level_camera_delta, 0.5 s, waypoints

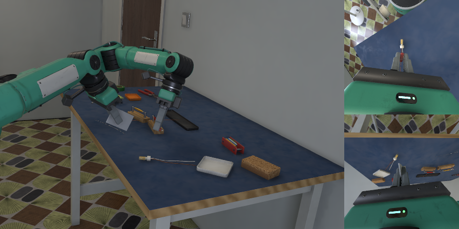R -135 363 1037, 42 84 35, -64 -1 77, 2. L -13 398 1098, -26 94 -23, 14 27 95, 11. Camera 511, 3 31 95, 100 -9 0

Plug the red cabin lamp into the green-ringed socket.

R533500527500500500498 L470480569468568494489
